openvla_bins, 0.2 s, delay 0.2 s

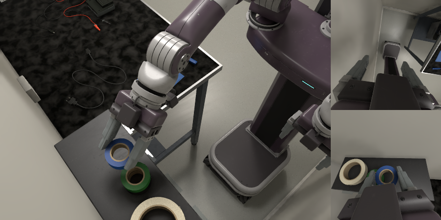R -95 87 557, -45 85 27, -79 -53 32, 60. L 328 90 649, 3 50 86, -64 -66 41, 94. Camera 606, -3 -50 -86

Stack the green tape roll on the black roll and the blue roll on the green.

133 136 132 128 128 128 136 128 128 128 128 128 128 255
